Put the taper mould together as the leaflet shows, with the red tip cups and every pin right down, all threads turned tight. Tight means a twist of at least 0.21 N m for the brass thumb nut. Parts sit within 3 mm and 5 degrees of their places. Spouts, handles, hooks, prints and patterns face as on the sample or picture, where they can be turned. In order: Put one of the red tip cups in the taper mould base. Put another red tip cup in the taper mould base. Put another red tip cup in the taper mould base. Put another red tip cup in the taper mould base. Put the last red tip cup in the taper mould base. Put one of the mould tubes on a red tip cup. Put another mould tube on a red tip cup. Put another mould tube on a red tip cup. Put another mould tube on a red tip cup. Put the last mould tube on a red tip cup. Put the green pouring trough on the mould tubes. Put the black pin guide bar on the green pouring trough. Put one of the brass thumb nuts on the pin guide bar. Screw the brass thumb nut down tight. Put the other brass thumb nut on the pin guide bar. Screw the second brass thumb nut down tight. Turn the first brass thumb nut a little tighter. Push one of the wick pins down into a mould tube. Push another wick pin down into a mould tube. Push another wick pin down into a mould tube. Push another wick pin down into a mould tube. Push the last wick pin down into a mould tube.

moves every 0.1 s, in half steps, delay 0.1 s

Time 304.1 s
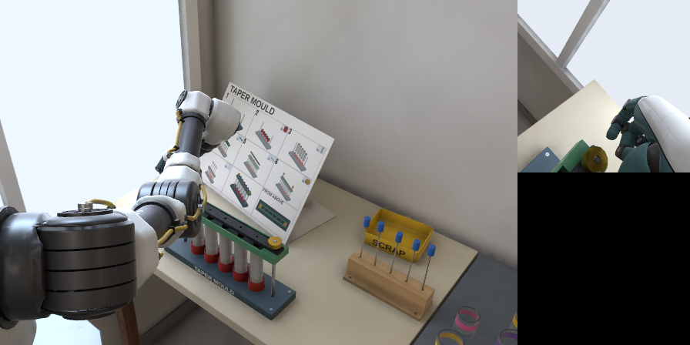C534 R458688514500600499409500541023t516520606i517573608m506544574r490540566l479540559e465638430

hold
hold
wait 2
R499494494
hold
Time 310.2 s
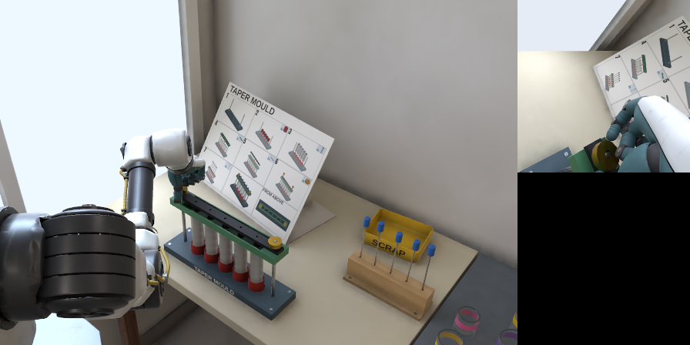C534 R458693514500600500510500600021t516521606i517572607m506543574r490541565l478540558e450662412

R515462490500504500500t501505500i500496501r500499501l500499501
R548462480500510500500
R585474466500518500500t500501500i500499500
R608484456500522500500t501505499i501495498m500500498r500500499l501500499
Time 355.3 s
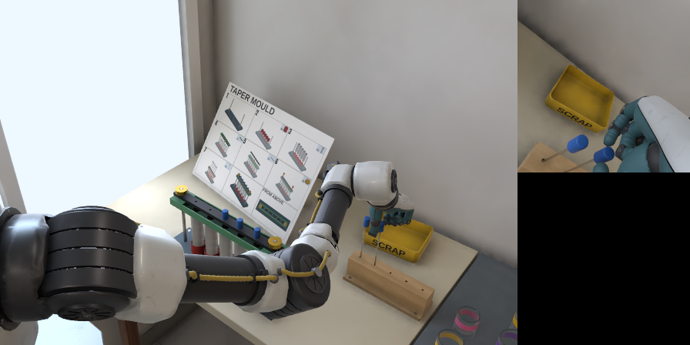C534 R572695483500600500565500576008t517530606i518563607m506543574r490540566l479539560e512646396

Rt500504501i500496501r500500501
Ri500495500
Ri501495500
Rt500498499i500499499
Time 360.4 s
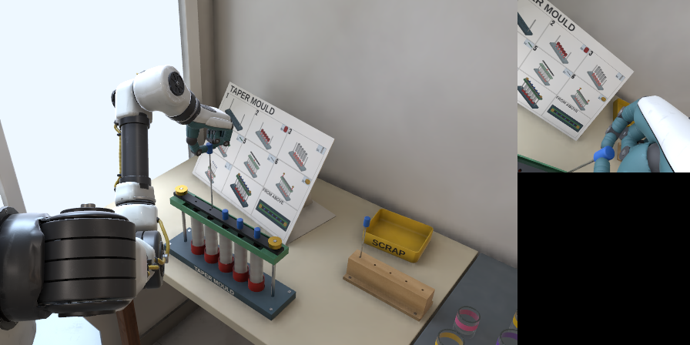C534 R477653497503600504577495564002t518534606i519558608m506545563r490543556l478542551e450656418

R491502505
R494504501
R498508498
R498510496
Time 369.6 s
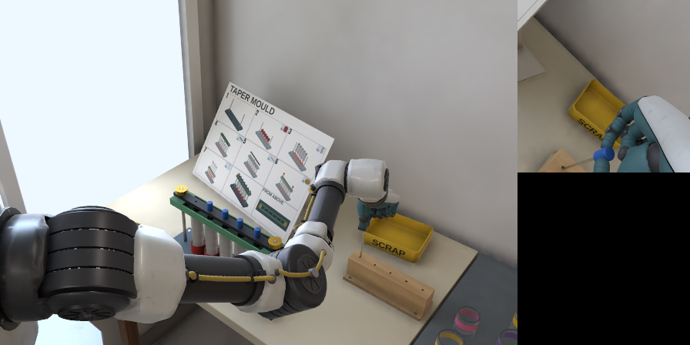C534 R565693488500600500550500586002t518534606i518559608m506544565r490541558l478541553e512646396

R492406499m500501498r500501499l500501498
R470402503500502500500
R434422507500504500500
R403446513500506500500r500501499
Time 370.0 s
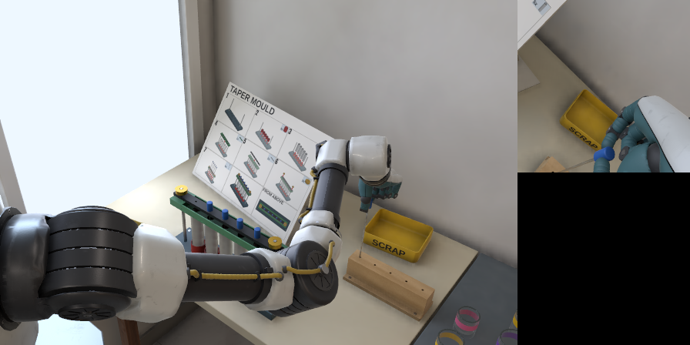C534 R562678488501600500551499586002t518534606i518558608m506545563r490542557l478542551e515644394

R387458517500506500500
R385458519498506500500
R385458519498506500500
R385454519500506500500
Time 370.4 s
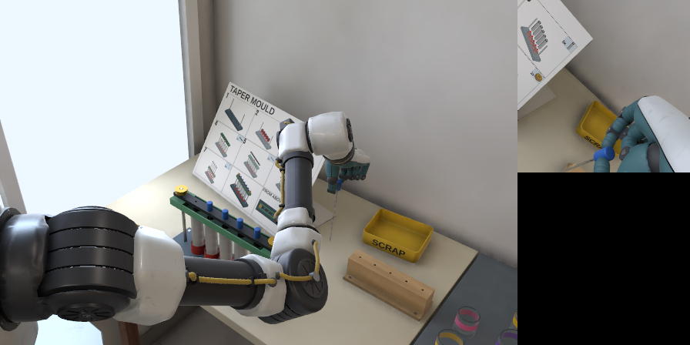C534 R541670491501600500555499584002t518534606i518558608m506545563r490542556l478542550e507650398

R387452519500506498500
R387450519
R387450517498504498500
R387450517500506500500
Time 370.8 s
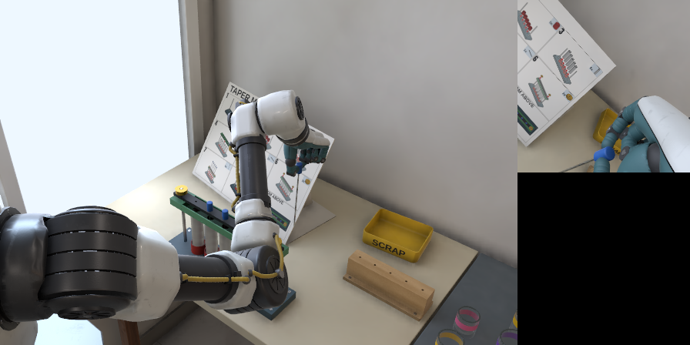C534 R520661495502600500557499582002t518534606i518558608m506545563r490542556l478542550e491654408

R389452517500506500500
R387452517500506500500
R387456517498506498500
R389466517498506498500
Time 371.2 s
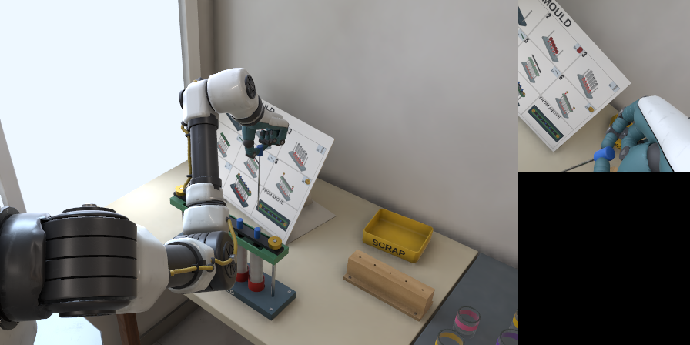C534 R499653499502600500561499579002t518534606i518558608m506545563r490542556l478542550e471653418

R393480516500506498500
R403490515
R415498514500504500500
R435502509
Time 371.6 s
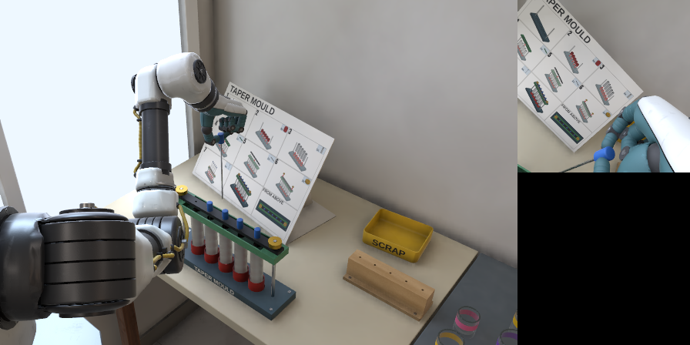C534 R479649502503600500564498577002t518534606i518558608m506545563r490542556l478542550e453651422

R452506505500502500500
R468506502
R480508500
R490506499
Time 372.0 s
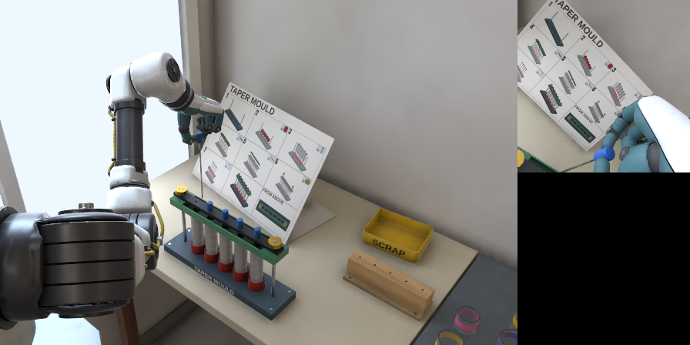C534 R471651504503600499565498576002t518534606i518558608m506545563r490542556l478542550e447651422

R494504499
R496500498
hold
Rt500503499i501494497r499501500
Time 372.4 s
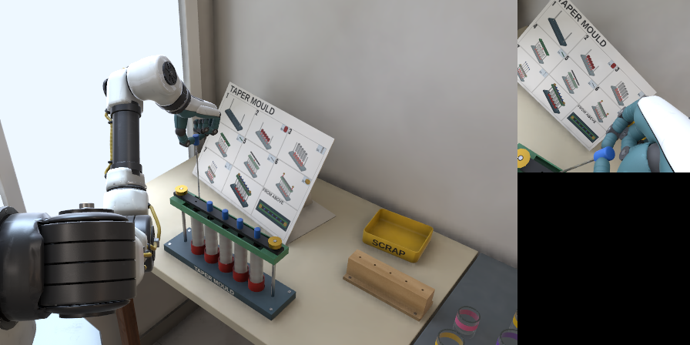C534 R470652504503600499565498576002t518534606i518558608m506545563r490542556l478542550e446651421

hold
hold
R496498498
R492498503
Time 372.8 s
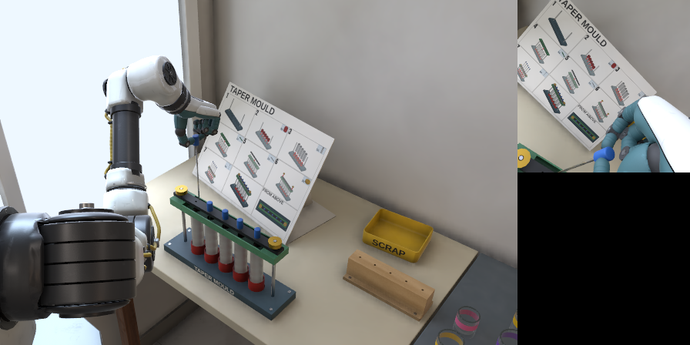C534 R470652504503600499565498576002t518534606i518558608m506545563r489543556l478542550e446651421

R489500505
R489500507
R489500505
R491500505
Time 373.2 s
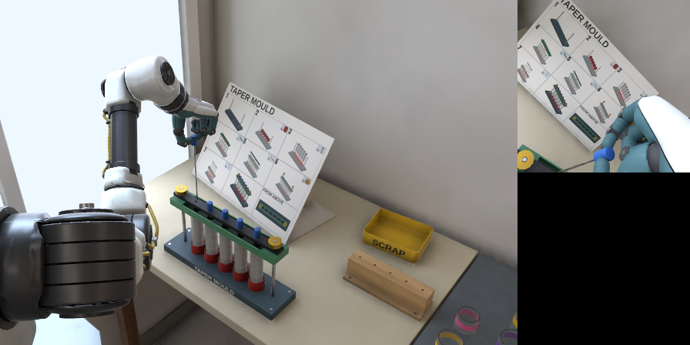C534 R468653505503600499565498576002t518534606i518558608m506545563r489543556l478542550e445651422

R492502503
R496508500
R498510498
R500510496
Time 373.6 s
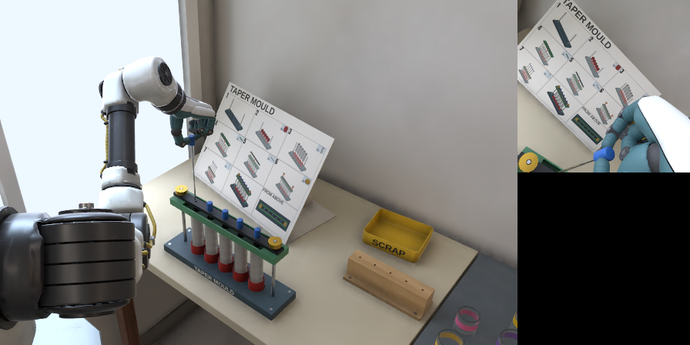C534 R467655506503600499565498576002t518534606i518558608m506545563r489543556l478542550e445651421

R500506496
hold
hold
hold
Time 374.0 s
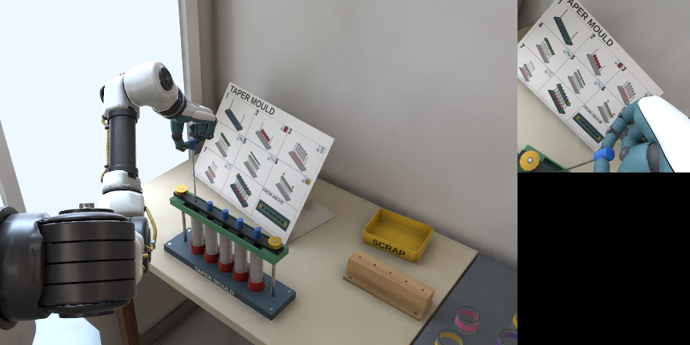C534 R467656506503600499565498576002t518534606i518558608m506545563r489543556l478542550e445652421

R498516498t500506498i502492496l501500501
R498540498t501512494i503487492m500500501r500499501l501499502
R498574496t502518490i504482487
R499592494502502500500l500500501
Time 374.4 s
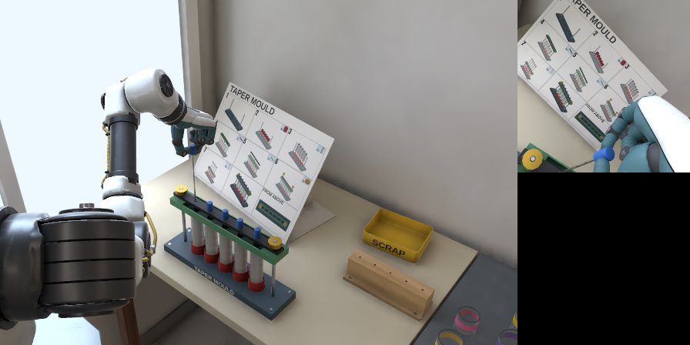C534 R467663506503600499565498576002t518534606i518558608m506545564r490542557l479541552e445655418

R499602494t502519490i504481487m500500499r500501499l500501499
R498598496
R498582496
R498566496
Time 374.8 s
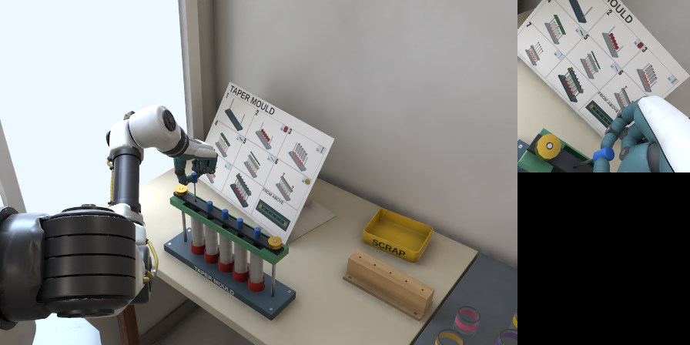C534 R467682506503600500565498576002t518534606i519558608m506545563r490543556l478542551e446662412

R498544498
R498530498
R500518498
R500516498
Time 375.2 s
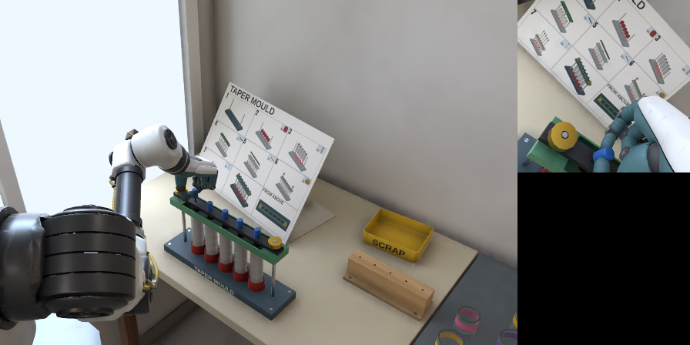C534 R467690506503600500565498576002t518534606i519558608m506545563r490543556l478542551e446663409

R498514498
R498514496
R498514496
R498516496
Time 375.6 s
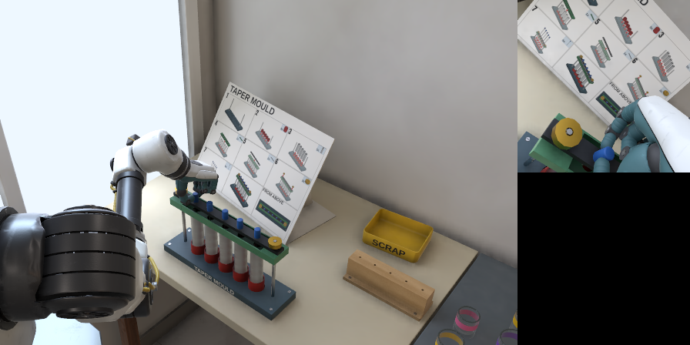C534 R467693506503600501565497576002t518534606i519558608m506545563r490543556l478542551e446664409

R498514496
hold
hold
hold
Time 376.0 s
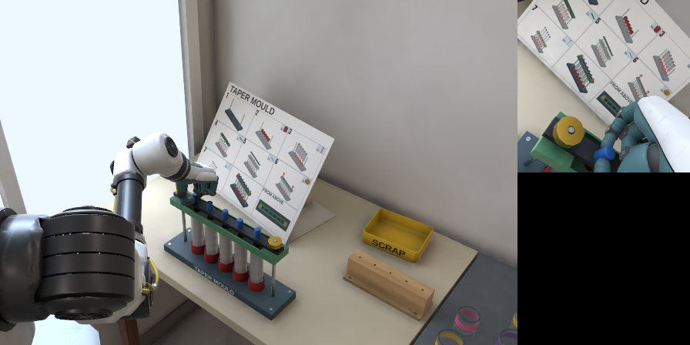C534 R468693506503600501565497576002t517534606i519558607m506545563r490543556l478542551e446664409

R498504496
R498500496t502515492i502485491
R498498496t501505498i501494498
R498496498t500499500i500501500
Rt500496501i499503500
R498492496t500496501i499504500
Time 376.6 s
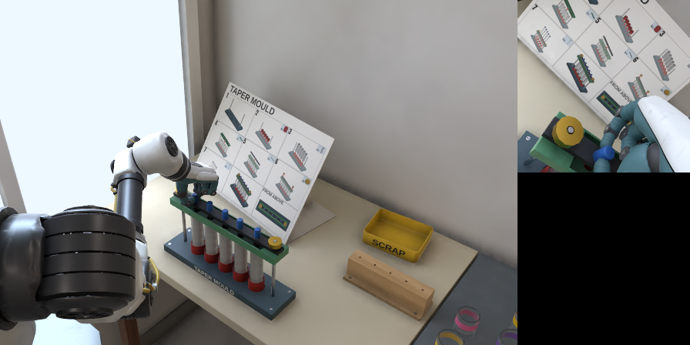C534 R468693506503600500565498576003t517533606i520558608m506545563r490543556l478542551e446664409

R498472496t500497500
R495448493t500500499i499503500m500499503r500499502l500499502
R489424473m500499507r500498504
R480416452t500495500i499506500m500498507r500499504l501498505
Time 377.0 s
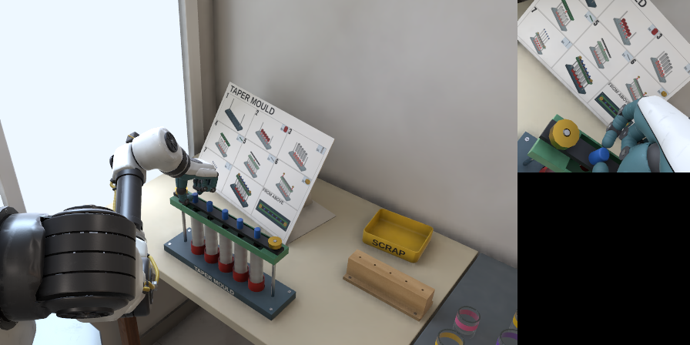C534 R467688505503600500565498576008t517530606i518563608m506544565r490542558l478541552e445663409

R477420438t499490500i498511500m500500506r500500504l500499503
R477432440m500500505r500500504
R482448452t499494500r500500502l501498503
R488464467r500500502l501499503
